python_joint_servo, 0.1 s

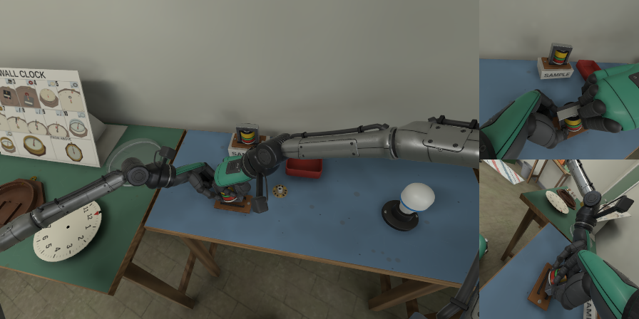R joints -48 135 37 113 128 -21 -43, 473 -109 62, 9 -1 -100, 27 96 1, 1, tips 13 30 123, 18 48 120, 6 45 63, -10 43 56, -22 42 51. L joints 75 34 -84 90 93 -39 46, 499 -68 37, -45 -62 -64, -89 36 28, 10, tips 15 -29 124, 15 -64 126, 6 -44 74, -10 -40 66, -21 -39 60. Torso joints 215. Base. Camera 152 -157 617, 61 3 -79, -8 -99 -10
right.servo_j([-0.832, 2.355, 0.650, 1.969, 2.232, -0.374, -0.756])
right.gripper.move(0.001)
right.move_thumb(0.013, 0.030, 0.123)
right.move_index(0.018, 0.048, 0.120)
right.move_middle(0.006, 0.045, 0.063)
right.move_ring(-0.010, 0.043, 0.056)
right.move_little(-0.022, 0.042, 0.051)
left.servo_j([1.315, 0.588, -1.462, 1.576, 1.627, -0.689, 0.799])
left.gripper.move(0.010)
left.move_thumb(0.015, -0.029, 0.124)
left.move_index(0.015, -0.064, 0.126)
left.move_middle(0.006, -0.044, 0.074)
left.move_ring(-0.010, -0.040, 0.066)
left.move_little(-0.021, -0.039, 0.060)
torso.move(0.215)
base.move(0.000, 0.000, 0.000)

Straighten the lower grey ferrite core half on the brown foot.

right.servo_j([-0.844, 2.363, 0.654, 1.962, 2.235, -0.367, -0.755])
right.gripper.move(0.000)
right.move_thumb(0.016, 0.043, 0.120)
right.move_index(0.017, 0.051, 0.122)
right.move_little(-0.021, 0.041, 0.051)
left.servo_j([1.314, 0.589, -1.460, 1.573, 1.633, -0.691, 0.791])
left.gripper.move(0.005)
left.move_thumb(0.015, -0.032, 0.124)
left.move_index(0.016, -0.059, 0.125)
left.move_ring(-0.010, -0.040, 0.065)
